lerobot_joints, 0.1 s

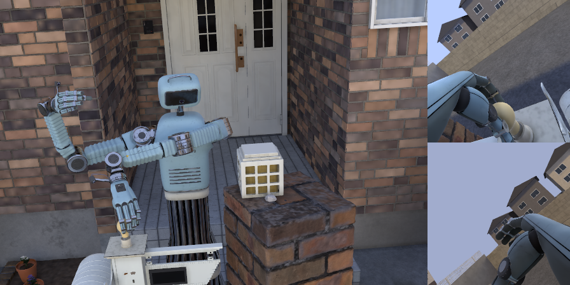R joints 34 72 44 94 -63 70 -118, 368 -342 1737, -2 100 -3, 95 3 32, 108, tips 16 23 126, 25 155 127, 7 155 127, -11 156 122, -28 156 103. L joints 107 -9 -82 40 58 -86 92, 579 -219 1299, 0 0 -100, -94 -33 0, 62, tips 16 -50 128, 25 -128 127, 6 -128 127, -11 -129 123, -28 -131 106. Torso joints 637. Camera 2030 88 2122, -94 3 -34, 5 100 -6
{"right_j1.pos": 34.4, "right_j2.pos": 71.6, "right_j3.pos": 44.4, "right_j4.pos": 93.8, "right_j5.pos": -62.6, "right_j6.pos": 70.4, "right_j7.pos": -117.6, "right_grip.pos": 100, "right_thumb_x.pos": 16.1, "right_thumb_y.pos": 22.8, "right_thumb_z.pos": 126.3, "right_index_x.pos": 24.9, "right_index_y.pos": 155.2, "right_index_z.pos": 127.3, "right_middle_x.pos": 6.5, "right_middle_y.pos": 155.1, "right_middle_z.pos": 127.3, "right_ring_x.pos": -11.4, "right_ring_y.pos": 155.8, "right_ring_z.pos": 122.5, "right_little_x.pos": -28.0, "right_little_y.pos": 155.9, "right_little_z.pos": 103.0, "left_j1.pos": 107.4, "left_j2.pos": -9.1, "left_j3.pos": -81.6, "left_j4.pos": 40.2, "left_j5.pos": 57.8, "left_j6.pos": -86.1, "left_j7.pos": 91.9, "left_grip.pos": 57, "left_thumb_x.pos": 16.2, "left_thumb_y.pos": -49.7, "left_thumb_z.pos": 127.8, "left_index_x.pos": 24.5, "left_index_y.pos": -128.2, "left_index_z.pos": 127.3, "left_middle_x.pos": 6.0, "left_middle_y.pos": -128.2, "left_middle_z.pos": 126.6, "left_ring_x.pos": -11.1, "left_ring_y.pos": -128.7, "left_ring_z.pos": 122.5, "left_little_x.pos": -27.5, "left_little_y.pos": -131.4, "left_little_z.pos": 106.4, "t1.pos": 637.3}

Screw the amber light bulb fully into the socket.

{"right_j1.pos": 34.4, "right_j2.pos": 71.6, "right_j3.pos": 44.4, "right_j4.pos": 93.8, "right_j5.pos": -62.6, "right_j6.pos": 70.4, "right_j7.pos": -117.6, "right_grip.pos": 100, "right_thumb_x.pos": 16.1, "right_thumb_y.pos": 22.8, "right_thumb_z.pos": 126.3, "right_index_x.pos": 24.9, "right_index_y.pos": 155.3, "right_index_z.pos": 127.3, "right_middle_x.pos": 6.6, "right_middle_y.pos": 155.1, "right_middle_z.pos": 127.3, "right_ring_x.pos": -11.4, "right_ring_y.pos": 155.8, "right_ring_z.pos": 122.5, "right_little_x.pos": -28.0, "right_little_y.pos": 155.9, "right_little_z.pos": 103.0, "left_j1.pos": 107.4, "left_j2.pos": -9.1, "left_j3.pos": -81.5, "left_j4.pos": 40.3, "left_j5.pos": 57.8, "left_j6.pos": -86.1, "left_j7.pos": 91.9, "left_grip.pos": 55, "left_thumb_x.pos": 16.2, "left_thumb_y.pos": -51.7, "left_thumb_z.pos": 127.8, "left_index_x.pos": 24.5, "left_index_y.pos": -126.2, "left_index_z.pos": 127.3, "left_middle_x.pos": 6.0, "left_middle_y.pos": -125.2, "left_middle_z.pos": 127.6, "left_ring_x.pos": -11.1, "left_ring_y.pos": -126.7, "left_ring_z.pos": 122.5, "left_little_x.pos": -27.5, "left_little_y.pos": -129.4, "left_little_z.pos": 106.4, "t1.pos": 637.3}
